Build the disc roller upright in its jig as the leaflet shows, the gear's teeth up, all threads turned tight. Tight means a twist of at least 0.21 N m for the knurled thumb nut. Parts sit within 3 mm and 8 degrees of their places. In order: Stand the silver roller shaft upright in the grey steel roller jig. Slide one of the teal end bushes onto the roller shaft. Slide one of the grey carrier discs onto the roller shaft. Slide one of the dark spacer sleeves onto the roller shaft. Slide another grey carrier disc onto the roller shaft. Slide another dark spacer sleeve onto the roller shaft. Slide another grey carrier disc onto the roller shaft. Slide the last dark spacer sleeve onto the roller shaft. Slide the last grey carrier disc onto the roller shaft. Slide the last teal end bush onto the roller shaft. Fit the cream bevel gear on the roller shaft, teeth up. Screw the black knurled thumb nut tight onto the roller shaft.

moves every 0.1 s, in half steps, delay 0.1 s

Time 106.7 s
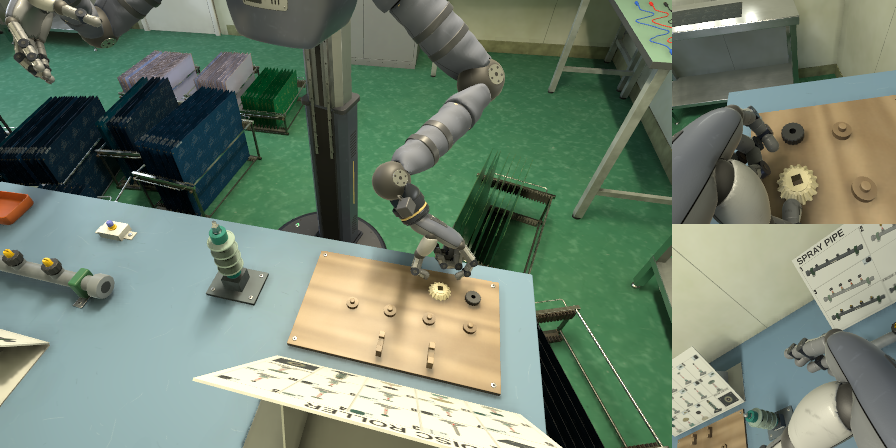C547 R389559416578544455439533428096t515488623i521606624m504606625r487607622l472604602e347586513 L546660366497586450400500506031t515485608i516421609m506457574r490460566l479461560e573600450

L499534482
L499536484500500498500
L498528488
L498516496
hold
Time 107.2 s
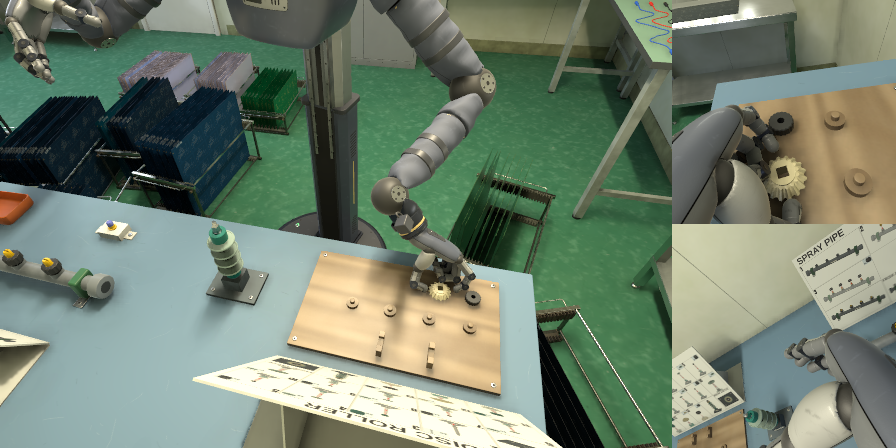C547 R389559416578544455439533428096t515488623i521606624m504606625r487607622l472604602e348586513 L545668362497587450400500506031t515485608i516421609m506457574r490460566l479461560e568604449

hold
hold
Lt501497498i501504499
Lt501496498i501505499
hold
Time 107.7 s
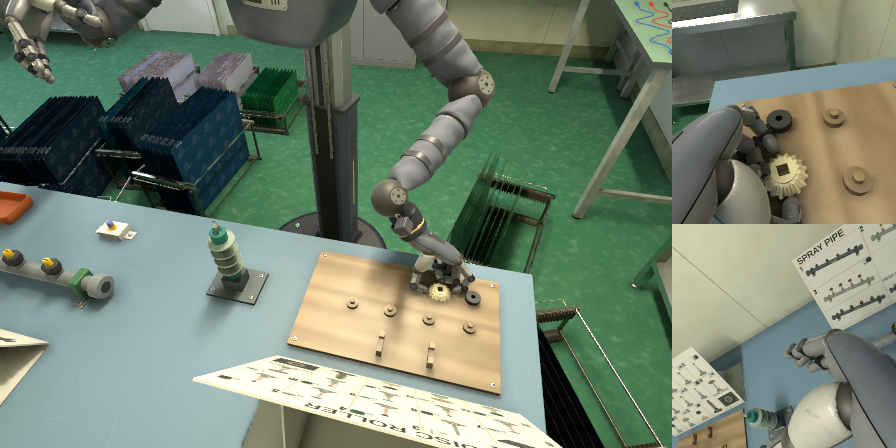C547 R389559416578544455439533428096t515488623i521606624m504606625r487607622l472604602e348586513 L545668363497587450400500506026t516482606i517425608m506457574r490460566l479461560e568604449

Lt500495500i500505500
Li500505500
Li500505500
Lt500500499i500501499
Lt500498499i501503499m500500498r500500498l500500498
Lt500497499m500500497r500500497
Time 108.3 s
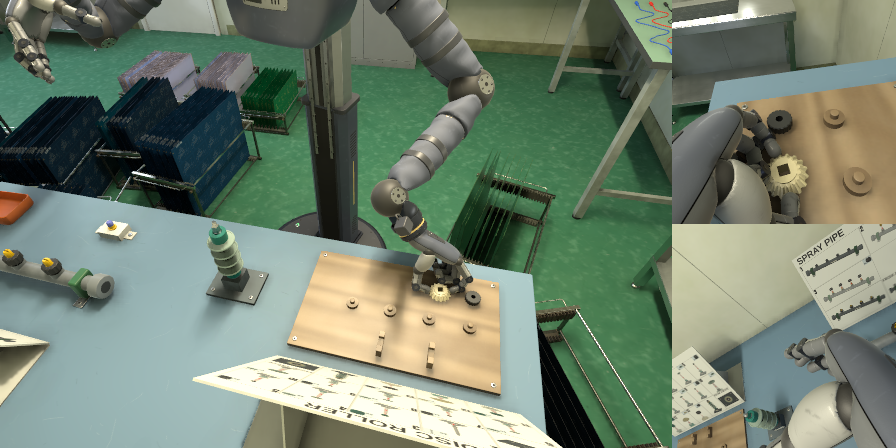C547 R389559416578544455439533428096t515488623i521606624m504606625r487607622l472604602e348586513 L546668363497587450400500506023t516480606i517428607m506457574r490460566l479461559e568604449

Lt500495499i500505499m500500497l501500497
Li500505499m500500497r500500497
Lt500497499i500504499m500500497r500500497l501500497
Lm500500497
L500498500m500500497r500499498l500499498
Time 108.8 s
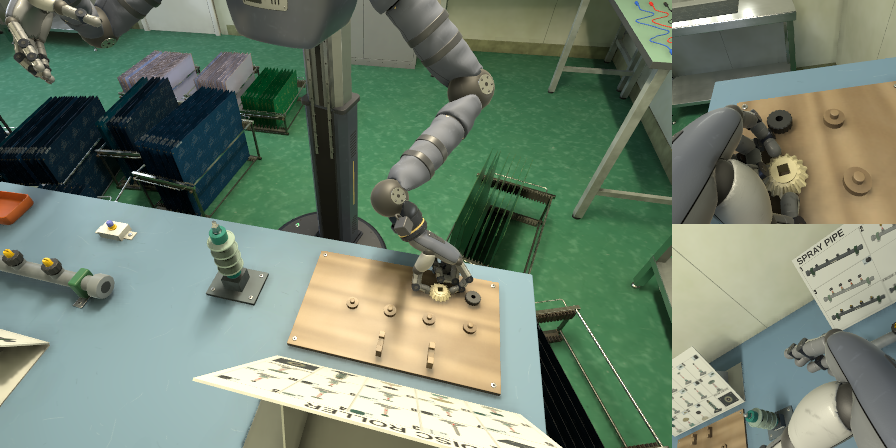C547 R389559416578544455439533428096t515488623i521606624m504606625r487607622l472604602e348586513 L546668363497587450400501506023t516480607i517428608m506456569r491460561l479461555e568604449

L502484500500502500500
L500464498500508500500e524476495
L492446500500518500500e536460495
L478436503500528500500e540452497
L454444505500534502500e530462493
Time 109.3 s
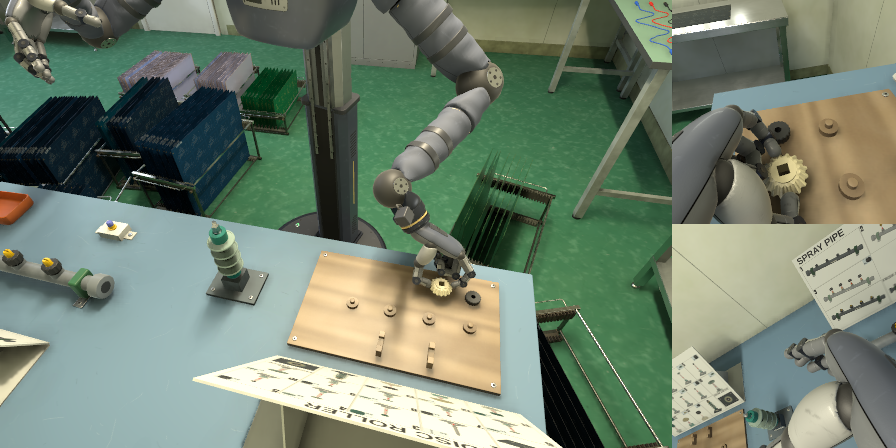C547 R389559416578544455439533427096t515488623i521606624m504606625r487607622l472604602e348585513 L543657363491587451402501519023t516480607i517428608m506456567r491459560l479460554e575597448

L432454506500536500500e516476489
L420460507502538500500i501505499r499499499e507484484
L418462507500538500500i501504499e505486482
L420464507500538500500i501505499e503488480
L422462507500536502500i500504499e499488478
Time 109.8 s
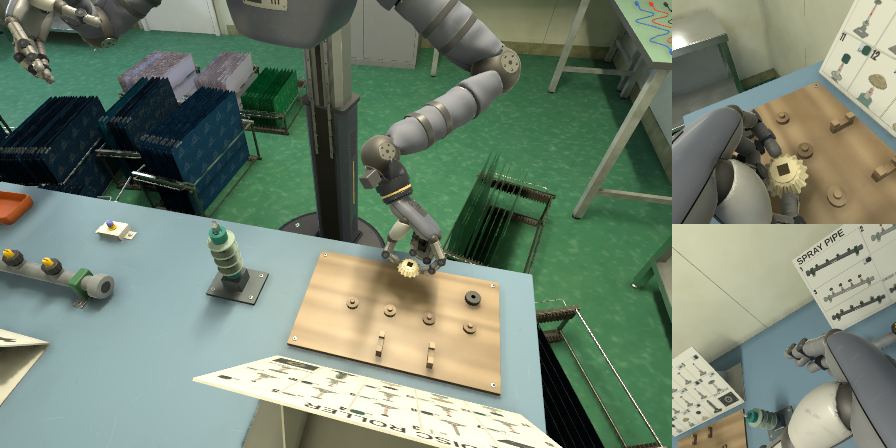C547 R389559416578544455439533428096t515488623i521606624m504606625r487607622l472604602e347586513 L522646365475587458415501552023t516480607i517428608m506456567r490458559l479460554e578592444

L420460507500536502500e497490476
L420462507500538500500e493492474
L420462505500538500500e491494472
L420462505500538502500
L420462507502538502500
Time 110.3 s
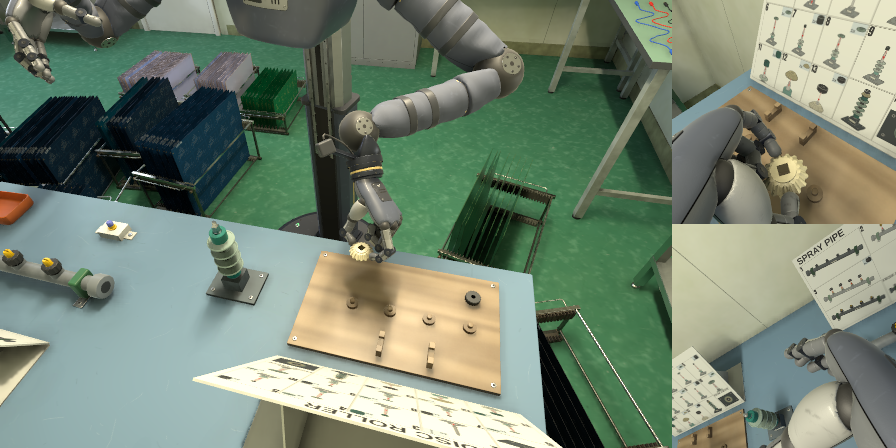C547 R389559416578544455439533428096t515488623i521606624m504606625r487607622l472604602e348586513 L499635367461587469438500578022t516480607i516428608m506456567r490458559l479460554e575590436

L420462507500538500500i501505498
L420460507500538500500t500496499m500499499r500500499l500499499
L420460505500538502500t500495499i501506498m500499498r500499498l500499498
L418462505500538502500i501507497m500499498e471502461
L418464505500538500500t500494498m500499498r500499498l500499498
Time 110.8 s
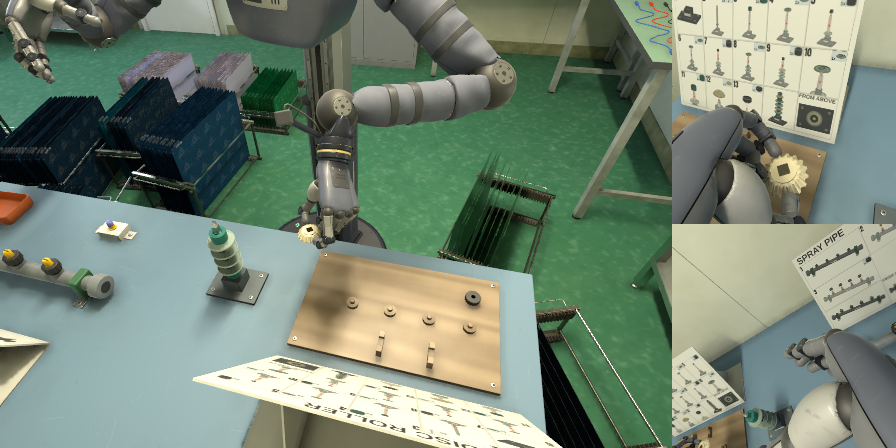C547 R389559416578544455439533428096t515488623i521606624m504606625r487607622l472604602e347586513 L476625370453587485470500595023t516480607i517428608m506455565r490458558l479459552e568592427

L420466505500536500500m500500498
L420470507502536502500t500493498
L420478507502534502500m500500499r500500499
L424486506500532500500t500494498i501507498
L426496506500532500500t501495498i501506498
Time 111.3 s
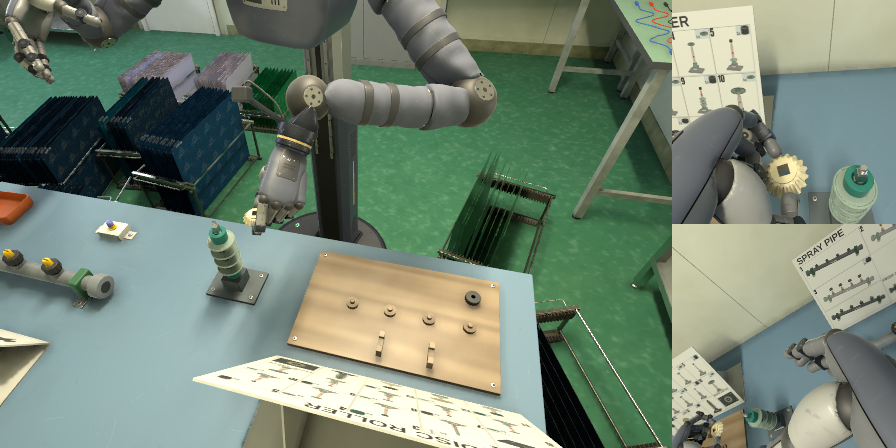C547 R389559416578544455439533428096t515488623i521606624m504606625r487607622l472604602e347586512 L454618372451587502502500600023t516480607i517428608m506455563r490457556l478458551e555596418

L428504506500530502500t501494498i501507498
L436508506500526502500t501493498
L452508504500520500500
L474504501500512500500e484498489
Lt500494498e498496496
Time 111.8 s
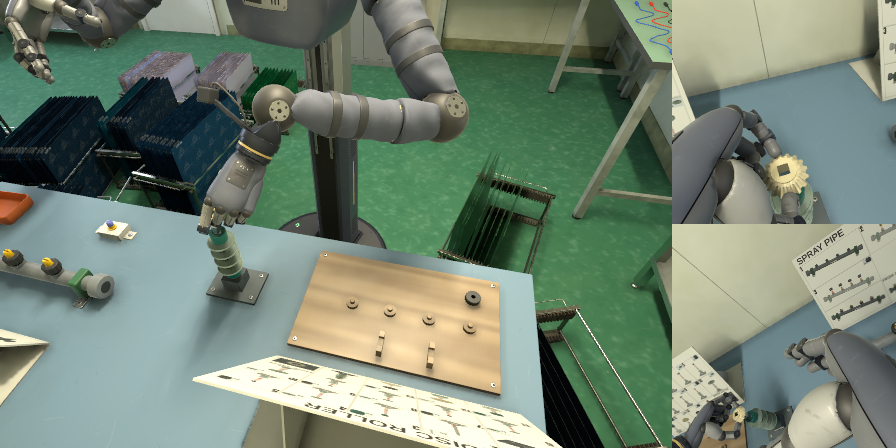C547 R389559416578544455439533428096t515488623i521606624m504606625r487607622l472604602e347586512 L439620374452587512524499597023t517480607i517428608m506455563r490457556l478458551e544598413

Lt500496499i501505499
L502500502t500497499i501504499m500500502r500500501l501501501
Lm500501503r500501502l501501502
hold
L500502500r500500502
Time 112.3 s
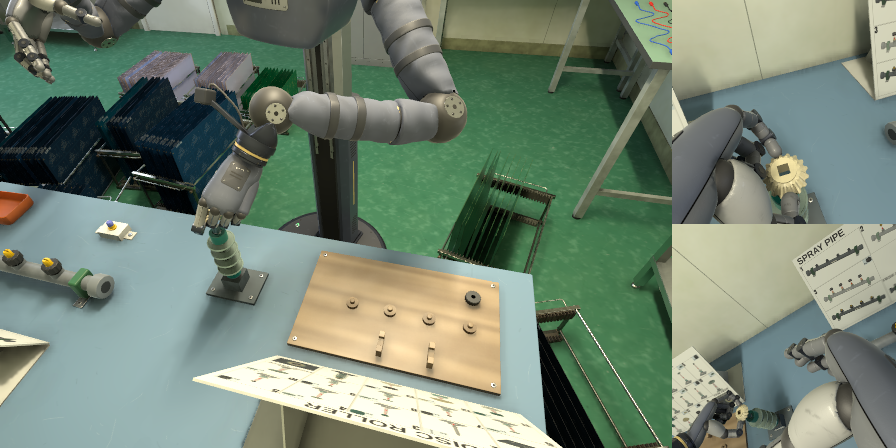C547 R389559416578544455439533427096t515488623i521606624m504606625r487607622l472604602e348586513 L439619374452587512524499597023t517480607i517428608m506456565r490458558l479459552e545597413

L502506500
L504508500
L506506498500498500500
L504506498
L502508500
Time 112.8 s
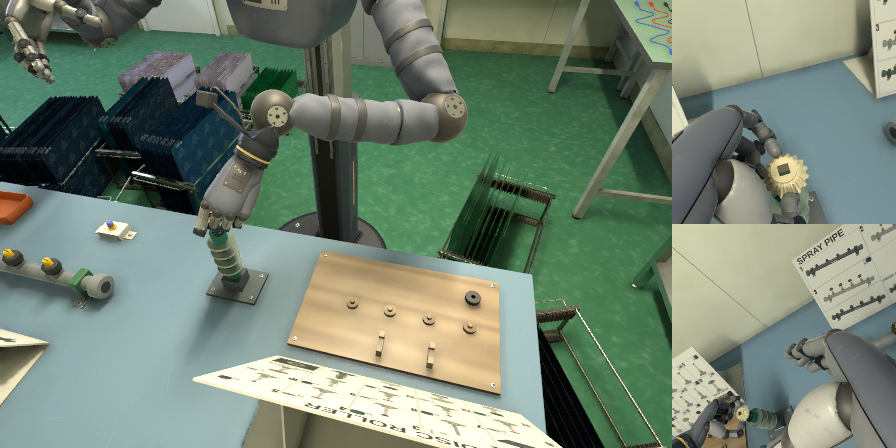C547 R389559416578544455439533428096t515488623i521606624m504606625r487607622l472604602e348586513 L440621374452587512523499597023t517480607i517428608m506456566r490458559l479459553e545598414

L500508502
L500508500
L500508500
L500508502
L500508502
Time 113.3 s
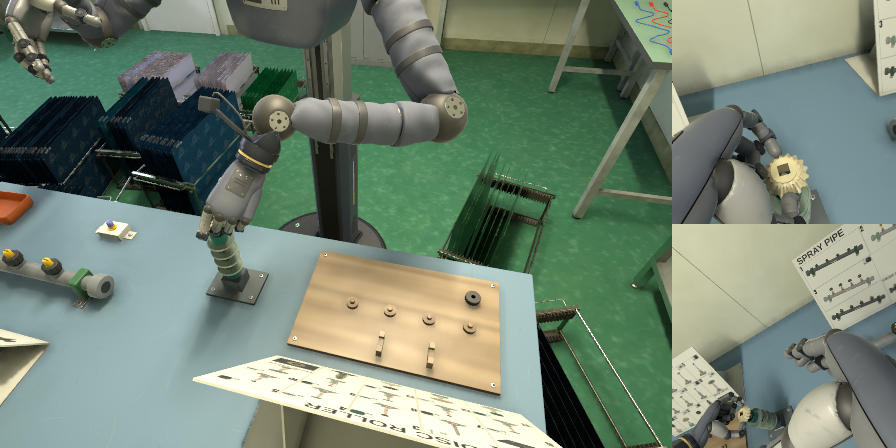C547 R389559416578544455439533428096t515488623i521606624m504606625r487607622l472604602e347586513 L440623374452587512523499597023t517480607i517428608m506456566r490458559l479459553e546599415

L500508500
L498510500
L498510500
L500508500
L502508500
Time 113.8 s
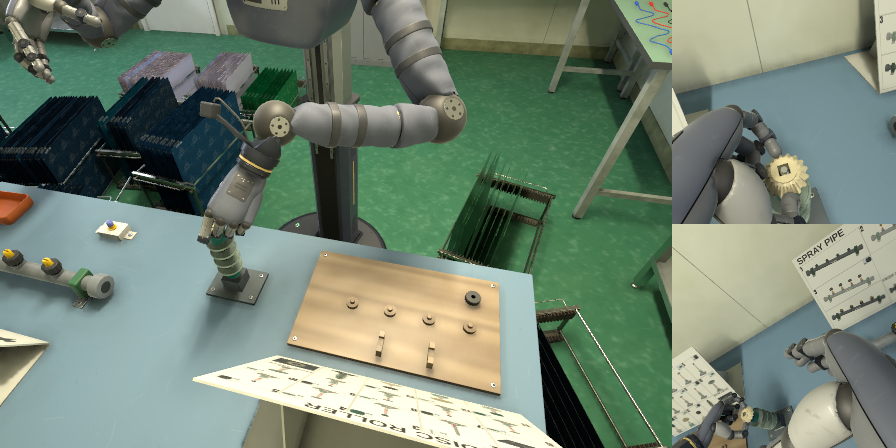C547 R389559416578544455439533428096t515488623i521606624m504606625r487607622l472604602e348586513 L440626374452587512523499597023t517480607i517428608m506456566r490458559l479459553e546599415

L502510500
L500510500
L498506500
hold
Li500505498m500500501
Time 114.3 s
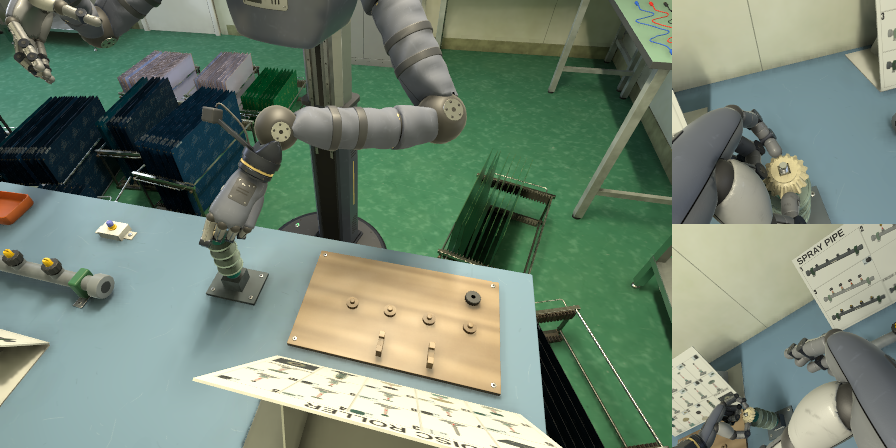C547 R389559416578544455439533427096t515488623i521606624m504606625r487607622l472604602e348586513 L440627374452587512523500597023t517480607i517428608m506456566r490458559l479459553e546600416

Lt500496499m500499500r500500499
Lt500495498i501506498m500500499r500500498l500500499
Lt500494498m500499498
Lt500495499i501505500
Lt502500507i500498510m500502510
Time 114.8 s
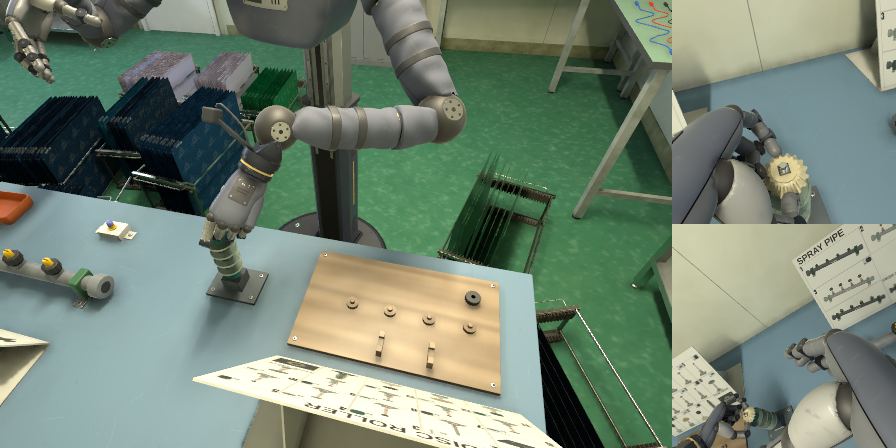C547 R389559416578544455439533427096t515488623i521606624m504606625r487607622l472604602e348586513 L440628374452587512523500597023t517480607i517428608m506455564r490458557l478459552e546600416

Lt499510515i499481516m499493539r500501502l500500501
L502506502500500500500t495524516i502468514m499467556r500503503
L500504500t498527510i504475507m500441548r500501506l501501506
Lt502522502i506489501m501447526l500501504
Lt501510499i503497500m501459511r500500504
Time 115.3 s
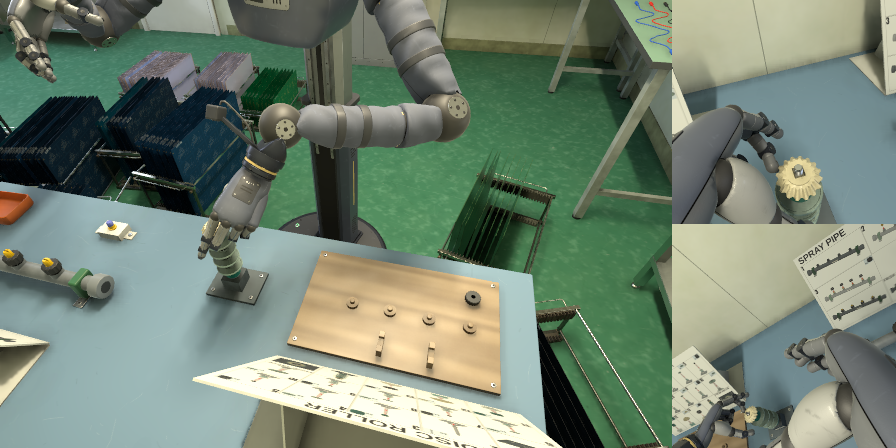C547 R389559416578544455439533427096t515488623i521606624m504606625r487607622l472604602e348586512 L441628374452587512523500597093t517509624i521397625m506404626r490459563l479460557e546600416

L490500500t500504499i503497499m501483499l500500502
L500496500t498502499m500492499r500500502
Lm500497500
Ll500500501
Lt500501500l500501501
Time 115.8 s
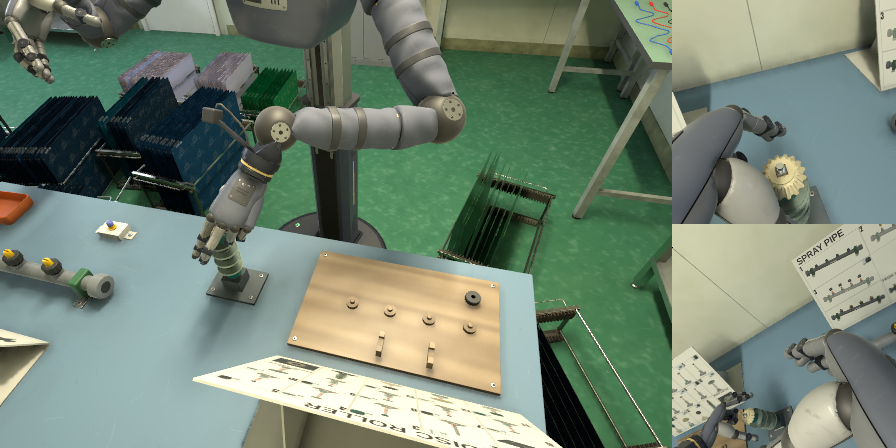C547 R389559416578544455439533428096t515488623i521606624m504606625r487607622l472604602e347586513 L440628374452587512523500597096t515512623i523398625m506394625r490460566l479460559e546600416

hold
hold
hold
hold
L528488493500494496500t500489502i501504500m500506500
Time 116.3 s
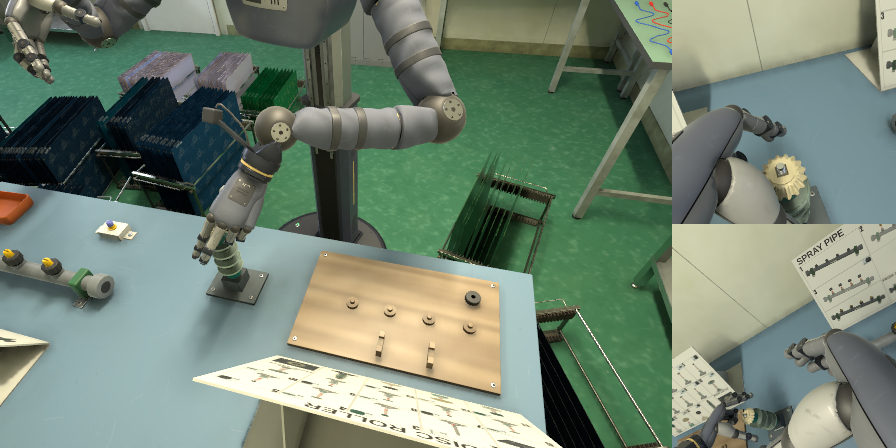C547 R389559416578544455439533427096t515488623i521606624m504606625r487607622l472604602e348586513 L440628374452587512523500597096t515512623i523398625m506394625r490460566l478461560e546600416

L554480488502486492500t500483502i501510500m500512500
L572480486502484490500t500485501m500512500e548466500
L582488487502482490500t500490500m500512500e556462504
L592502487504480490500t500491499i500507499m500512500e560464514
L596518489504478488500t500495500i500511500m500512500e561464520
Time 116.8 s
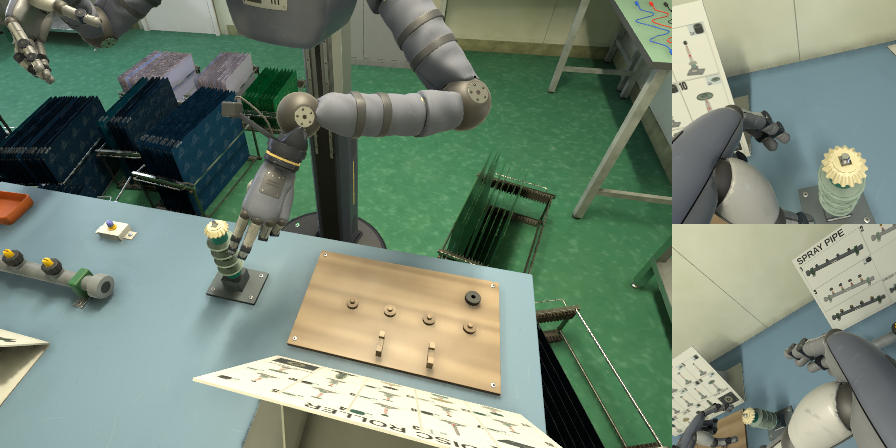C547 R389559416578544455439533427096t515488623i521606624m504606625r487607622l472604602e348586513 L460625370458590507507496600068t515493625i524409626m506411625r490460566l478461560e559592418

L598526489502478486500t500495500m500505500e559460522
L600528489502476486500t500497500i500504500m500504500e557456522
L602528491504476486500i499500500m500501500
L600528491504478486500t500493499i499502499m500504499r500500498l501500498
L600528489502478486500t500499500i500501500m500501500r500500501l501500500
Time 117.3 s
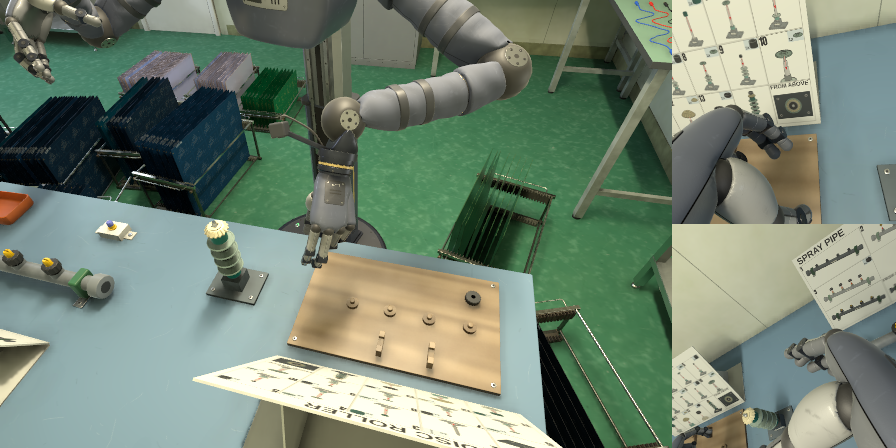C547 R389559416578544455439533427096t515488623i521606624m504606625r487607622l472604602e348586513 L489632367468595502485493599053t515487624i523418625m506419625r490460565l479461559e574579424

L600530489502476486500r500500501
L600530489504476486500l500500501
L600528489504476488500
L600528489502478488500t500501500
L602528489502478486500
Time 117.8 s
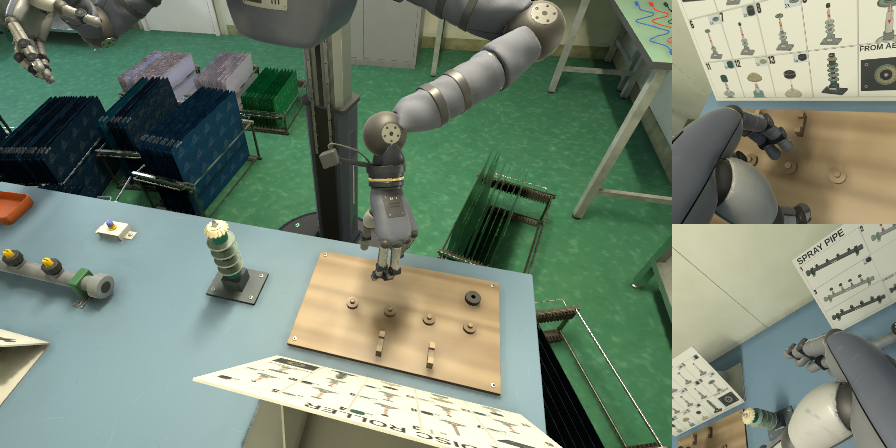C547 R389559416578544455439533427096t515488623i521606624m504606625r487607622l472604602e348586513 L517641364479598498463494592053t515487624i524419626m506419625r490460566l479461560e583563426

L602530491504476486500
L600530489504476486500
L596528489502478486500
L592528491502478486500
L586532493502478488500
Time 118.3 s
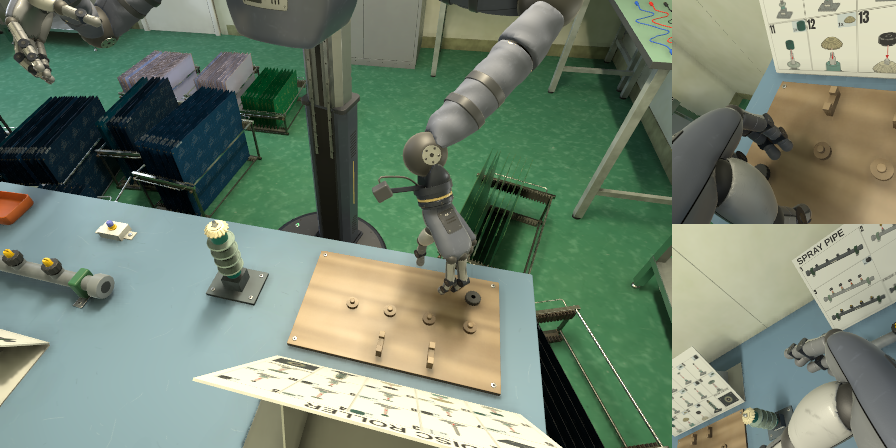C547 R389559416578544455439533428096t515488623i521606624m504606625r487607622l472604602e348586513 L544649361492600498443497582053t515487624i524419626m506419625r490460566l479461560e584554425

L580532491502480490500
L566530492502484490500
L550526496502488492500
L528516497
L508504498500498498500
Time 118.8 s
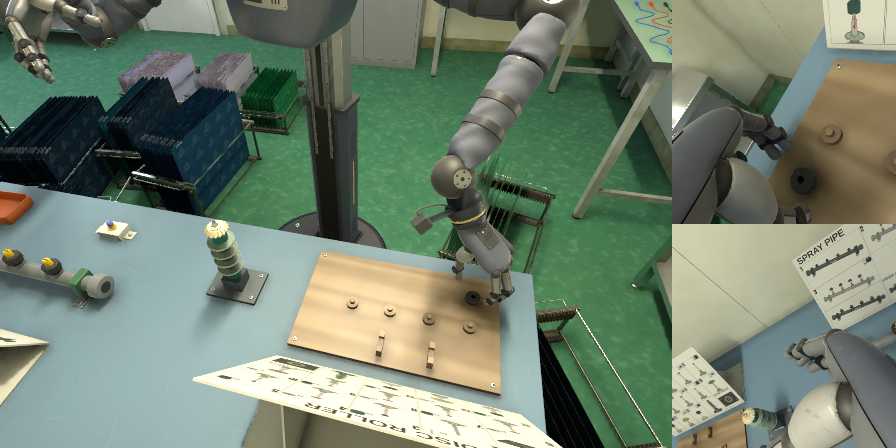C547 R389559416578544455439533428096t515488623i521606624m504606625r487607622l472604602e348585513 L561656359499600500432499574053t515487624i524419626m506419625r490460566l479461560e584558427

hold
hold
L500516502t500496500i500504500m500504500
L500534502500500498500t500495500i500505500m500505500e496538508
L500538500t500495500i500505500m500505500
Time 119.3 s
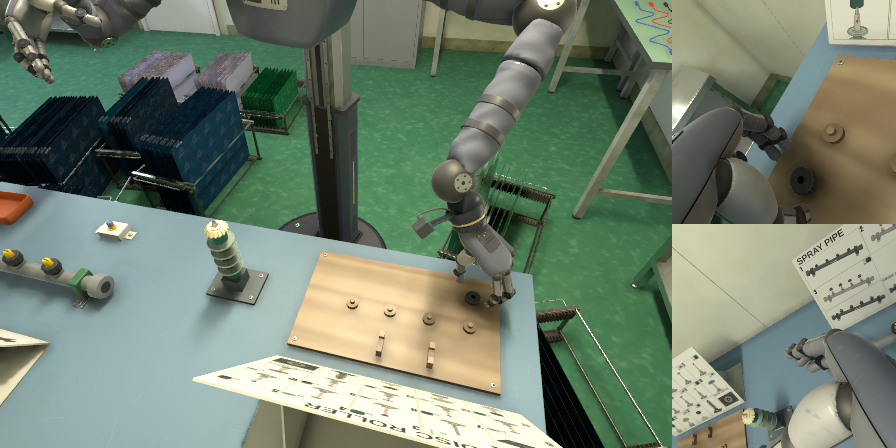C547 R389559416578544455439533427096t515488623i521606624m504606625r487607622l472604602e348585513 L561661359500600500432500573046t515484624i524423626m506423625r490460566l479461560e584563428

L498528496t500496500i500506500m500505500
L498516498t500496500i500506500m500505500
Lt500496500i500506500m500505500
Lt500496500i500506500m500505500
Lt500496500i500506500m500505500
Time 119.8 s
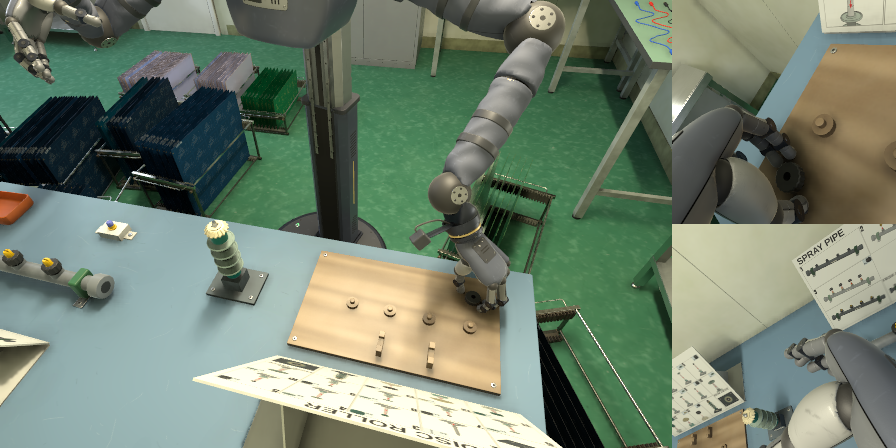C547 R389559416578544455439533427096t515488623i521606624m504606625r487607622l472604602e348585513 L560664359500600500432500573033t515479624i524431626m506430625r490460566l479461560e583568429

Lt500496500i500506500m500505500
Lt500495500i500506500m500505500
Lt500495500i500506500m500505500
Lt499500500i500501500m500503500
Lt500493498i499504498m500503498r500500499
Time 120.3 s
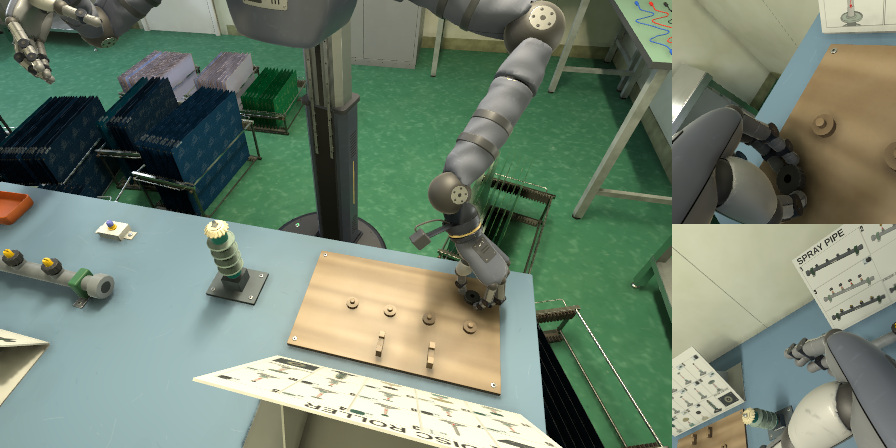C547 R389559416578544455439533428096t515488623i521606624m504606625r487607622l472604602e348585513 L560664359500600500432500573025t515476625i524437626m506436626r490460566l479461560e583567429

Lt501486496i499506497m500505497r500500497l500500498
Lt502480495i499508497m500507497l501500497
Lt502482495r500500497
Li498509497m500508497r500500497l501499497
Li498509498
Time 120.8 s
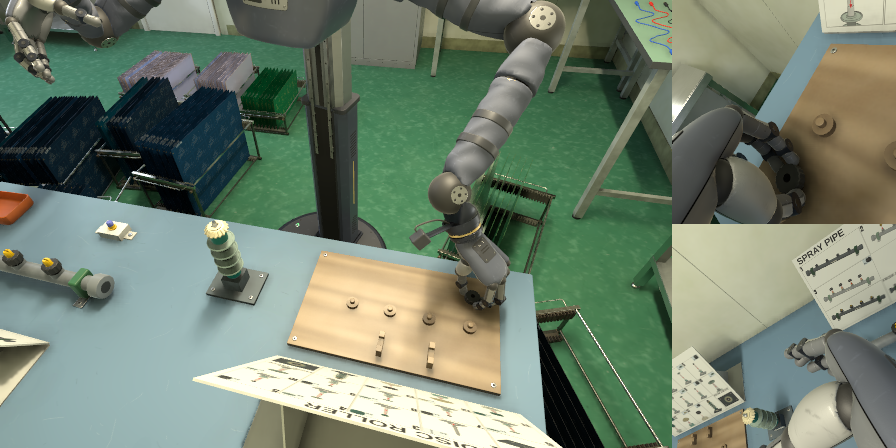C547 R389559416578544455439533428096t515488623i521606624m504606625r487607622l472604602e348585513 L560664359500600500432500573022t515473624i524438625m506436625r491460562l479461556e583568429

L500496500r500500497l500500498
L500482500r499500497l500500498
L498464502
L488444502500496500500r500499497l500499498
L472434503500494500500
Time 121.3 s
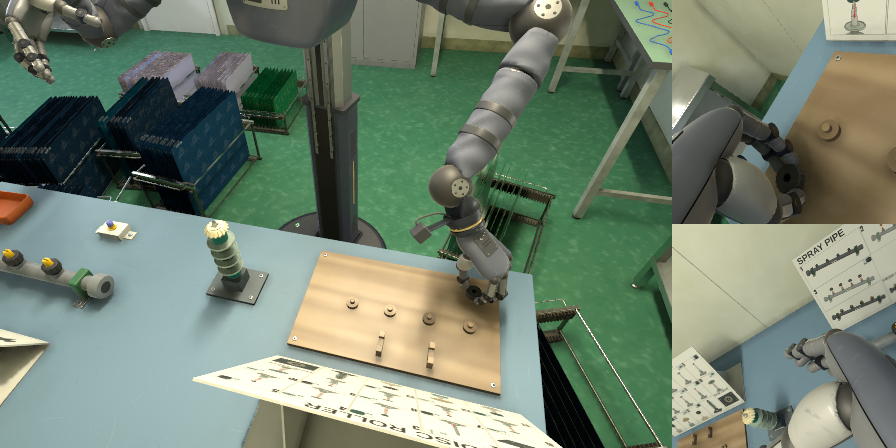C547 R389559416578544455439533427096t515488623i521606624m504606625r487607622l472604602e348585513 L559656359500600500431500573022t515473624i524438626m506436625r490460558l479460553e584560427

L444440508500492500500
L418452511502492500500r499499499l500499499
L406456511502492500500
L402458511500492500500
L402458511500492500500r500499499l500499499
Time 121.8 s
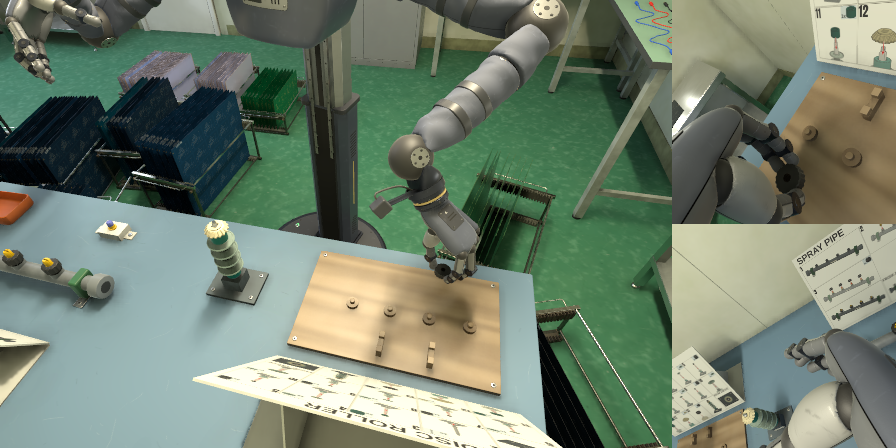C547 R389559416578544455439533428096t515488623i521606624m504606625r487607622l472604602e348585513 L538642362500600500426500567022t515473624i524438626m506436625r490458557l478459552e580569426

L402458511500492500500
L400458511500492500500
L402458511500492500500
L418464509500494500500
L432470508502494500500e449512460
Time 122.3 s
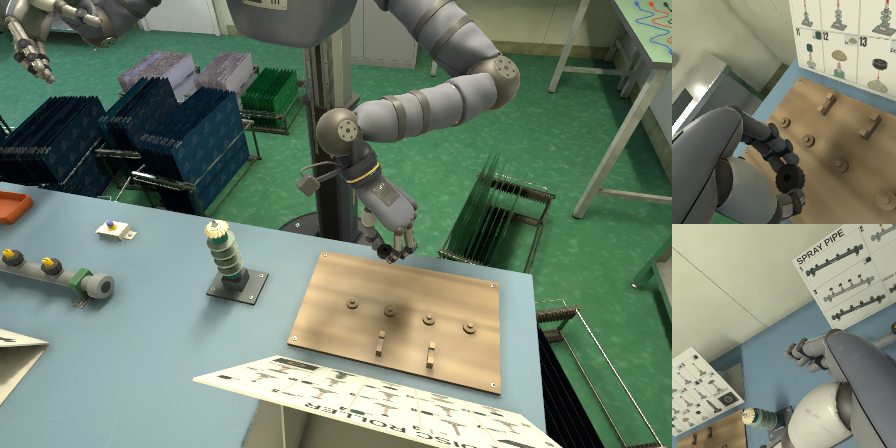C547 R389559416578544455439533428096t515488623i521606624m504606625r487607622l472604602e348585513 L513631365501600499421501562022t515473624i524438626m506436625r490458556l478458551e563588419

L438474508502496502500e464462441
L440474508500496502500e470428429
L444474508500494500500e466422431
L444474506502494500500e456424437
L434470508502494502500t503484496i498510497r500499500e444430442
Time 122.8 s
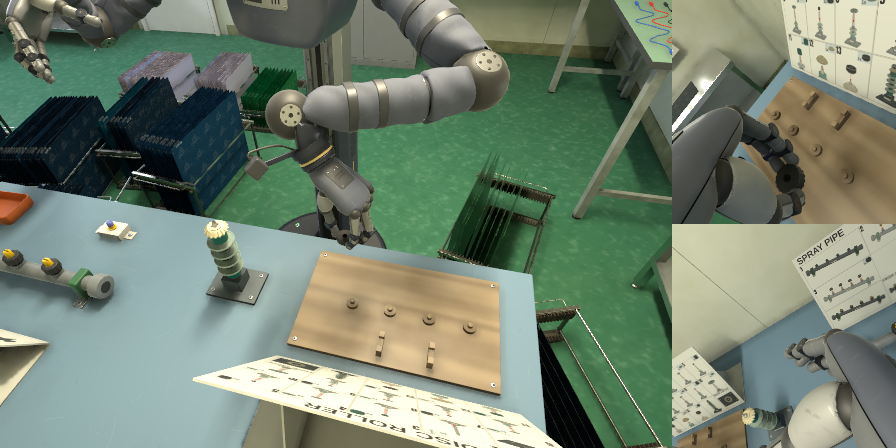C547 R389559416578544455439533428096t515488623i521606624m504606625r487607622l472604602e348586513 L496624367501600500418501558022t515473624i524438626m506436625r490458556l478458551e552572401

L420462509500492502500e422426441
L410458511500492500500e412428447
L406454511500492500500e401432457
L404458513502492500500e399436467
L408464511502492500500e403452479
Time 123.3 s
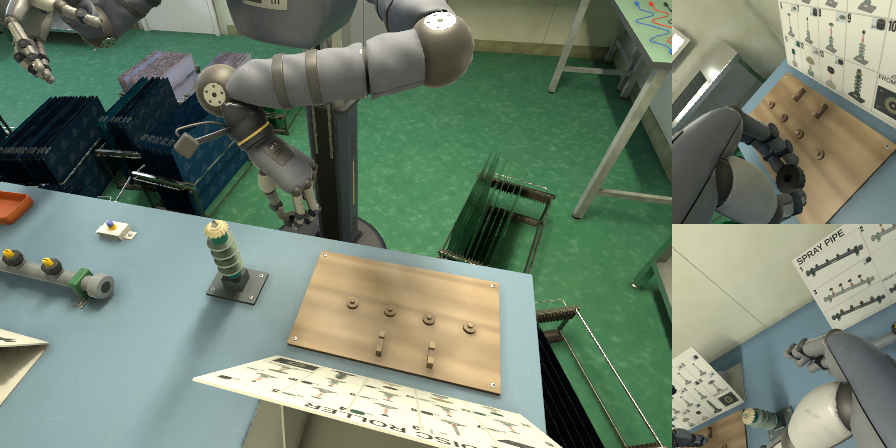C547 R389559416578544455439533428096t515488623i521606624m504606625r487607622l472604602e347586512 L469612370501600500414500550022t516473624i524438626m506436625r490457556l478458551e528554388

L414472511500494500500e406462489
L422482511500494502500e414460495
L426492510502494502500e420462499
Re500500498 L428498510502494500500e418464507
L430504510500496500500e422470511
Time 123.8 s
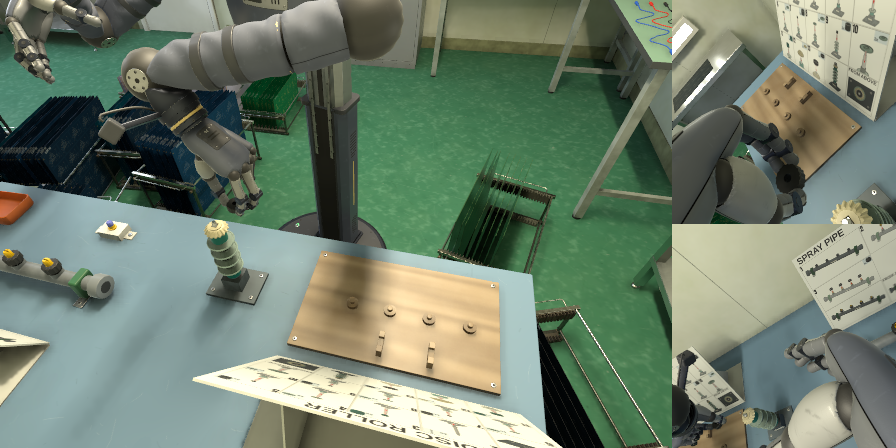C547 R389559416578544455439533428096t515488623i521606624m504606625r487607622l472604602e348585513 L448609373501600501411500545022t516474624i524438626m506436625r490457556l478458551e504543387

L438508508498496502500e434476514
L456508505e448484512
L482504501500498500500
hold
hold
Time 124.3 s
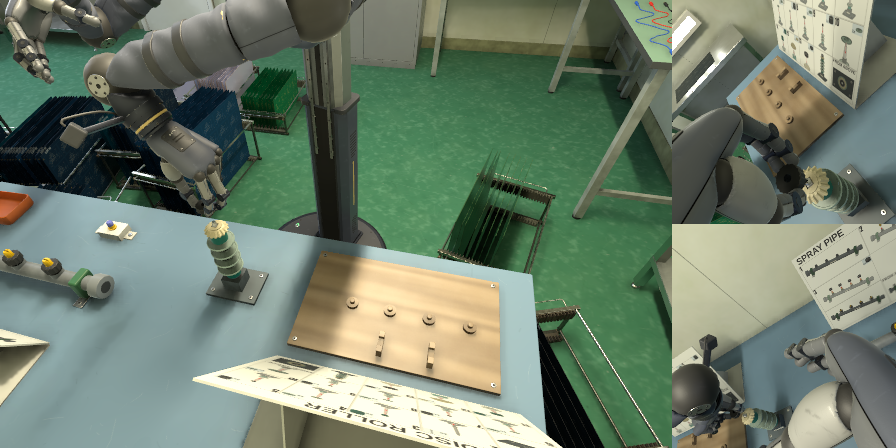C547 R389559416578544455439533428096t515488623i521606624m504606625r487607622l472604602e348586513 L440610374500600500410500543022t516474624i524438626m506436625r490457556l478458551e492540390

hold
hold
L502516500t501483495e500500500
L504532498e496498502
L504532498e496502502
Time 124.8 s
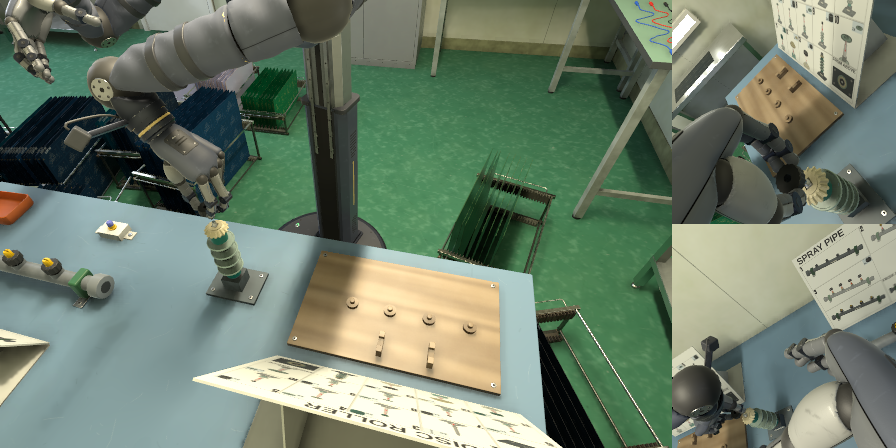C547 R389559416578544455439533427096t515488623i521606624m504606625r487607622l472604602e348585513 L441615373500600500410500543022t516473624i524438626m506436625r490457556l478458551e492540390

L504522498e500506500
L502514498e500506500
L502512500500508500500e498502500
L500508502500546500500e516486497
L498502500500588500500e546480490
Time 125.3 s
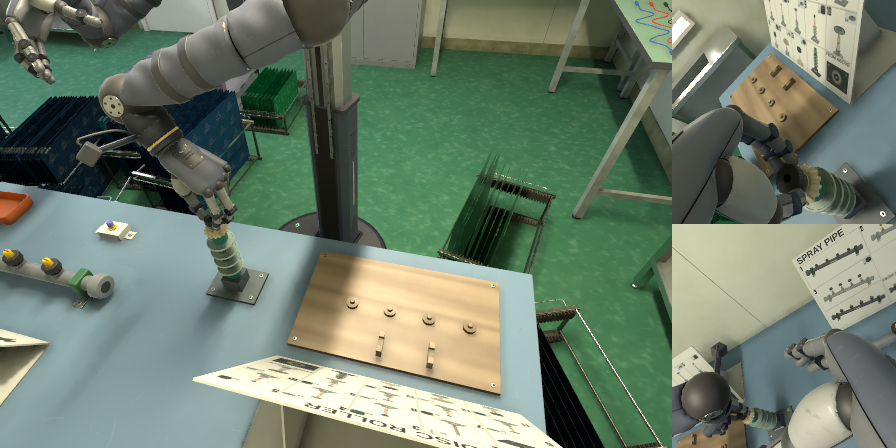C547 R389559416578544455439533428096t515488623i521606624m504606625r487607622l472604602e348586513 L441618373500600500417500556022t516473624i524438626m506436625r490457556l478458551e493539390

L500502500500606500500
L502502500500608502500
L502502500500608500500e584476493
L500502500500608500500
L498502500502608500500e590480503
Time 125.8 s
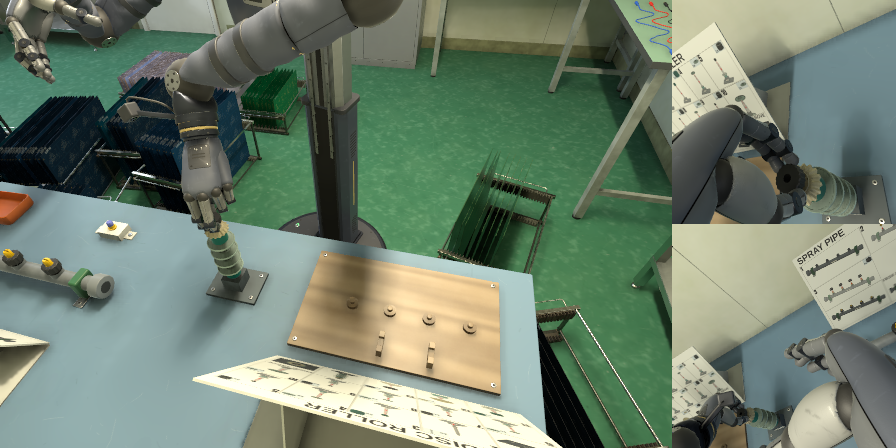C547 R389559416578544455439533427096t515488623i521606624m504606625r487607622l472604602e348586513 L441618373500600500505500600022t516474624i524438626m506436625r490457556l478458551e514534387

L500502502502608500500
L502502502500604502500
L502502500500598502500t500483496m499507498
L502502498502578500500
L500502498502552500500
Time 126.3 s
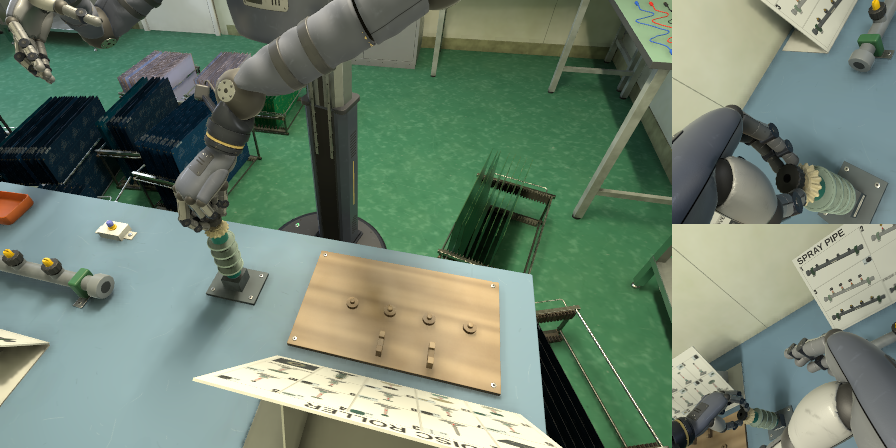C547 R389559416578544455439533428096t515488623i521606624m504606625r487607622l472604602e347586512 L441618374501600500585499553022t516474624i524438626m505436625r490457556l478458551e531530390

L498502498500538502500
L500502498500534502500
L502502498502534500500
L502502496500534500500e490490500
L500502496500536500500e518534495
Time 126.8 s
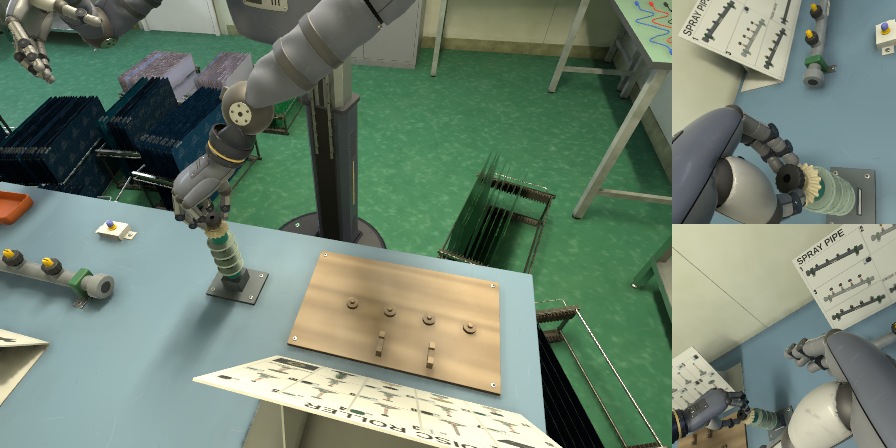C547 R389559416578544455439533428096t515488623i521606624m504606625r487607622l472604602e348586512 L441618374500600500597500525021t515474625i524438626m505436625r490457556l478458551e528524391

L500502498500540500500e536566493
L502502498500544500500
L502502498500544500500
L500502498500546500500
L500502498500560498500
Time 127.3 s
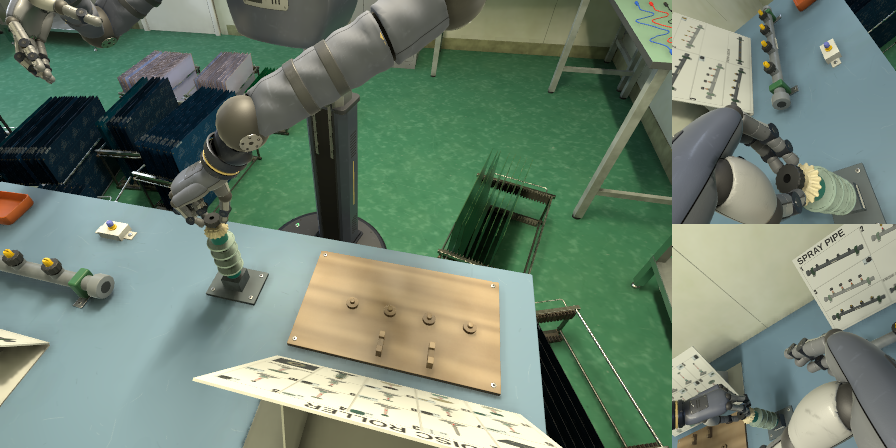C547 R389559416578544455439533428096t515488623i521606624m504606625r487607622l472604602e348586513 L441618374500600500599500485021t515474625i524438626m505436625r490457556l478458551e534540389

L500502500500578498500
L500502500500590500500e444542490
L502502498500600500500
L500502498500608500500e398518493
L500504500500610498500
